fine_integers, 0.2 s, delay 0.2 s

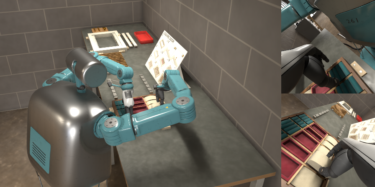R 546 -91 95, -14 -6 -99, 47 87 -12, 21, tips 15 22 125, 15 70 126, 7 45 63. L 352 -50 90, 2 1 -100, 48 88 1, 39, tips 15 -9 124, 15 -84 125, 6 -43 74. Base. Camera -452 -1002 978, 59 62 -52, 72 -69 -2
54648,-9109,9486,-7435,-29272,1470,2073,1521,2187,12462,1511,7018,12583,677,4502,6279,35206,-4955,9009,7813,30297,187,3899,1478,-950,12445,1488,-8353,12549,604,-4345,7407,0,0,0

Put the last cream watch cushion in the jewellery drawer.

54648,-9072,9388,-7459,-29263,1435,552,1609,3264,12268,1645,5862,12354,679,4507,6274,35107,-4828,9207,7810,30297,179,3945,1474,-892,12446,1492,-8376,12549,605,-4382,7381,5,5,0
